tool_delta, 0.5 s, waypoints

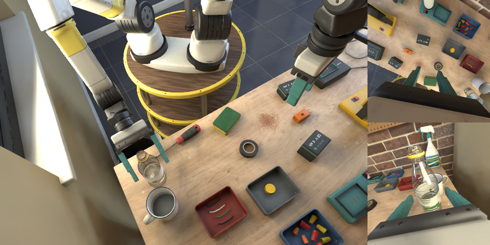R -172 654 237, 48 42 -77, -85 0 -53, 96. L 237 466 349, 0 100 0, -72 0 -69, 50. Camera 745, -9 85 52, 99 11 0

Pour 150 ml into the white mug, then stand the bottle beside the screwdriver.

R499500412501492500500 L500500500500501500500
